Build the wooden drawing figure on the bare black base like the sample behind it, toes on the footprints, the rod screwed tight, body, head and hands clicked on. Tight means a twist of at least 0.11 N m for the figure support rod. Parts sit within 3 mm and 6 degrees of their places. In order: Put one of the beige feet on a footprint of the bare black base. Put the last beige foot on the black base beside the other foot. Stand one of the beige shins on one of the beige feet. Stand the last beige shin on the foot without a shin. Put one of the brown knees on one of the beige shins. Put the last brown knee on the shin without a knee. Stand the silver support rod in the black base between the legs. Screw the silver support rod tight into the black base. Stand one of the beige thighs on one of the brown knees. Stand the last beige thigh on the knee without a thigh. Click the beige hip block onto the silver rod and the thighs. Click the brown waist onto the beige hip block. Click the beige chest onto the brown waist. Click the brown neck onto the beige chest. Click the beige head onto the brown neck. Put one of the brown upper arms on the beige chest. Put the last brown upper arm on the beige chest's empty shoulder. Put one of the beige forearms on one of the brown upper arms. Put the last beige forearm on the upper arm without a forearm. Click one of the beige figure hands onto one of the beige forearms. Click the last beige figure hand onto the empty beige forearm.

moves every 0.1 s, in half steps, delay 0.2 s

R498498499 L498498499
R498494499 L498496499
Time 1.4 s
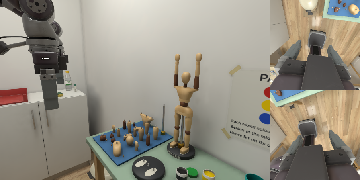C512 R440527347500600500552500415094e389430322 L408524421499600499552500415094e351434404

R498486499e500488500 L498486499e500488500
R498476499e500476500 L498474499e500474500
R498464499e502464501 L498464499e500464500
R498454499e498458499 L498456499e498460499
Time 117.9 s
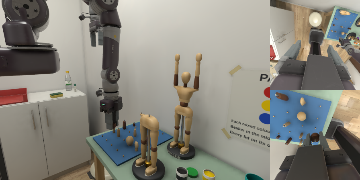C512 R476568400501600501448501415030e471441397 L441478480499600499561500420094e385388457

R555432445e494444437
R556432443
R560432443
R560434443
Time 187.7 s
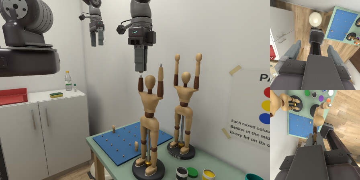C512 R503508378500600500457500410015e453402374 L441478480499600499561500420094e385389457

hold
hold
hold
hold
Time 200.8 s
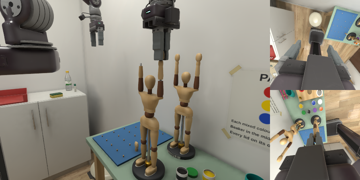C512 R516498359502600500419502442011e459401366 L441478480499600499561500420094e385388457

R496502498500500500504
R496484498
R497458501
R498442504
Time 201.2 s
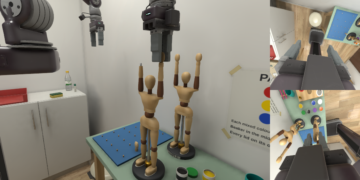C512 R516497359502600500419502442026e459402366 L441478480499600499561500420094e385388457

R501442509
R517468527
R537508552
R543548563
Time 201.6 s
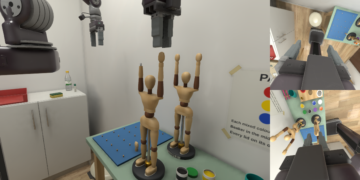C512 R518488362502600500419502442026e456399367 L441478480499600499561500420094e385388457

R531578560500498500500
R518592555
R511596552
R507596551
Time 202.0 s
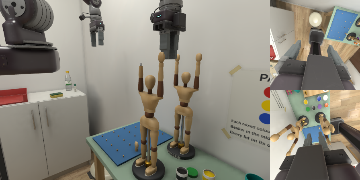C512 R525502374501600500419500441026e467407372 L441478480499600499561500420094e385388457

R503598551501498498500
R494602547
R487602542
R474600537501498498500
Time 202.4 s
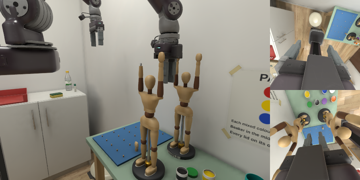C512 R526526386500600500420500440026e476419378 L441478480499600499561500420094e385388457

R461600532
R451598525
R443594522
R434592518502498501500
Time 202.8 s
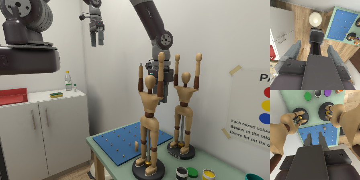C512 R520545392501600500420500440026e481431384 L441478480499600499561500420094e385388457

R431588515
R433582511
R437574511
R447562508
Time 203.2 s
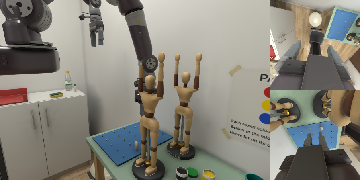C512 R505566395500600500421500439026e482442388 L441478480499600499561500420094e385388457

R459550505e507540514 Le502502501
R475544498
R492544493500498500500
R500534494
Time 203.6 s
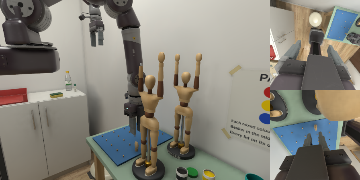C512 R498577396500600500421500439026e483452391 L441478480499600499561500420094e385388457

R500516496
hold
hold
R497500501
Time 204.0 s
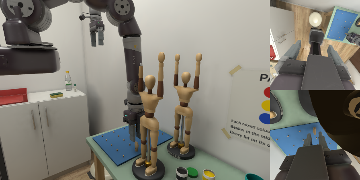C512 R499582395500600500421500438026e484456390 L441478480499600499561500420094e385388457

R498520499500502500500
R500540500
R498544499500502500500
R498536499
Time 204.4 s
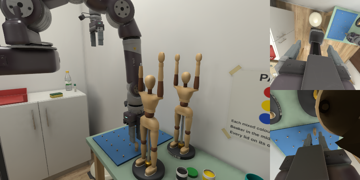C512 R499586395500600500421500439026e484461390 L441478480499600499561500420094e385388457

R498520499
R498504499501500498500
hold
R497498501501500498474
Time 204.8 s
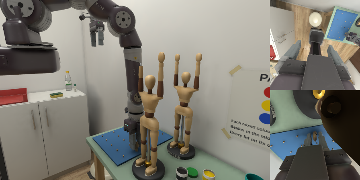C512 R499591395500600500420500439026e485466390 L441478480499600499561500420094e385388457

hold
R500498500500500500500
hold
R498492499
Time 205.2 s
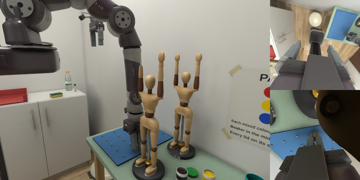C512 R499591395500600500420500439011e484466390 L441478480499600499561500420094e385388457

R498470499
R497440501
R496412500
R490394498
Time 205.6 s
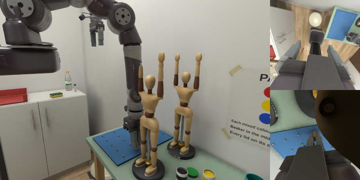C512 R499585395501600501420501439011e484460390 L441478480499600499561500420094e385388457

R491386496
R492384493
R493384491
R495384491
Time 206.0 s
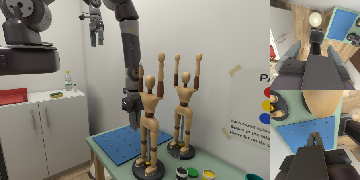C512 R497562394501600501420501440011e479437388 L441478480499600499561500420094e385388457

R495384491
R495384491
R494384489
R495384487499502502500
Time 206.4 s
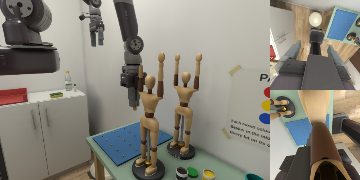C512 R497538392501600501420501439011e469417384 L441478480499600499561500420094e385388457

R494386482
R496386477
R499386471
R501390466
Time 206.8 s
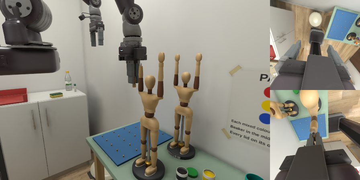C512 R496514389501600501420501440011e455401379 L441478480499600499561500420094e385388457

R516402461497502501500
R528420458
R526464469
R515506485
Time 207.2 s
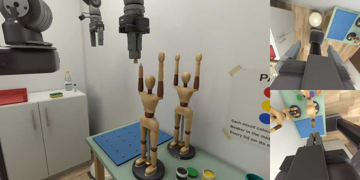C512 R499493381501600501419501441011e445393374 L441478480499600499561500420094e385388457

R507516494
R501508498500502500500
hold
hold
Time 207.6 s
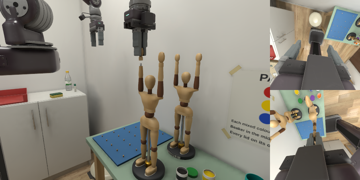C512 R502495379500600500419500441011e448394374 L441478480499600499561500420094e385388457

hold
hold
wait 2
R498502499500498500500
R498506499
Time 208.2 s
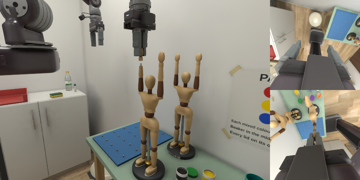C512 R502495379500600500419500441011e448394374 L441478480499600499561500420094e385388457

R498510499
R498512499
R498508499
hold
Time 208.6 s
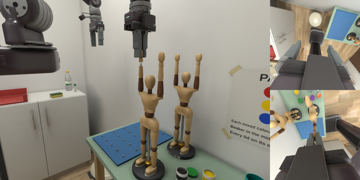C512 R502497379500600500419500441011e449395374 L441478480499600499561500420094e385388457

hold
hold
R497504501
R497512501
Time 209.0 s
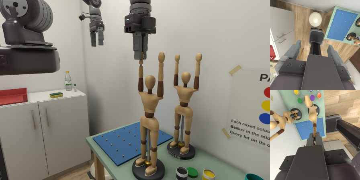C512 R502498379500600500419500441011e450395374 L441478480499600499561500420094e385388457

R497514501
R496512498
R496510498
hold
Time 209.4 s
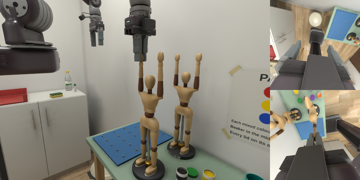C512 R502499379500600500419500441011e451396374 L441478480499600499561500420094e385388457

R498500499
R498490499
R498490499
hold
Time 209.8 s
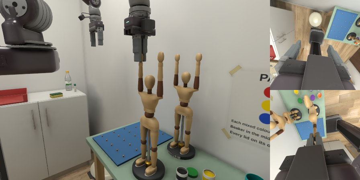C512 R502499379500600500419500441011e450396374 L441478480499600499561500420094e385388457

hold
hold
hold
R498502499
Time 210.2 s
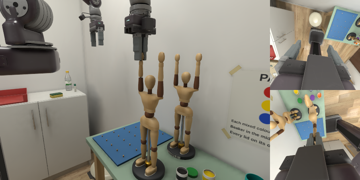C512 R502498379500600500419500441011e450396374 L441478480499600499561500420094e385388457

R498506499500500500511
hold
hold
hold
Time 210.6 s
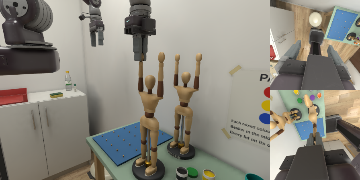C512 R502499379500600500419500441022e451396374 L441478480499600499561500420094e385388457

R496494500
R496478500
R496460500500500500528
R490446503
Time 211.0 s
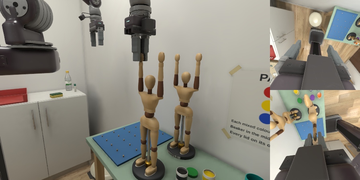C512 R502498379500600500419500441022e449395374 L441478480499600499561500420094e385388457

R479442509
R452458521
R426480532e444470505 Le500502500
R415494539e444470505 Le500504500
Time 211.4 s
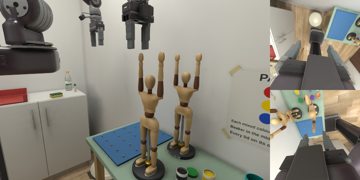C512 R497487381500600500419500441050e440391374 L441478480499600499561500420094e385388457

R418498538e447476502 Le498504499
R434500529e459482500 Le498504499
R453500520
R474500511
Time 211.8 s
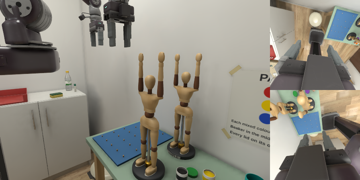C512 R481487388501600500419500441050e429386374 L441478480499600499561500420094e385389457

hold
hold
hold
hold
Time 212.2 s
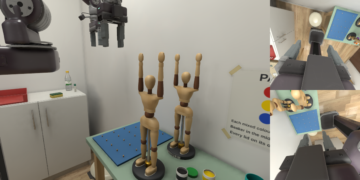C512 R478487390500600500419500441050e427385374 L441478480499600499561500420094e385389457

hold
R498500499
hold
hold
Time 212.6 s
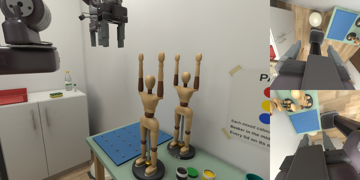C512 R478487390500600500419500441050e428385374 L441478480499600499561500420094e385389457

hold
hold
R498498499
hold
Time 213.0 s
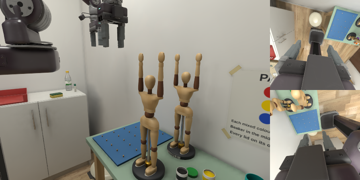C512 R478487390500600500419500441050e428385374 L441478480499600499561500420094e385389457

done
